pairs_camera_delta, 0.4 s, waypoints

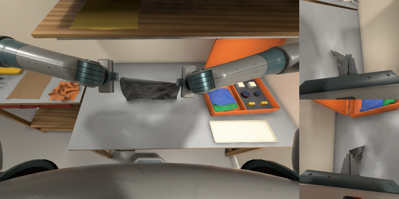R 157 -88 664, -5 -12 99, -1 99 12, 2. L -165 -109 637, 6 -11 99, 1 -99 -12, 2. Base. Head 0 58. Camera 1539, 0 -53 -85

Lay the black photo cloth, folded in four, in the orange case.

R: position x=-4 y=+157 z=+27 rotation rx=-27.1 ry=-0.1 rz=-0.4 grip=+1 | L: position x=-4 y=+157 z=+29 rotation rx=-27.1 ry=-0.6 rz=-0.4 grip=-1 | base forward=+0 left=+0 turn_left=+0.0 | head pan=-0.2 tilt=+0.0
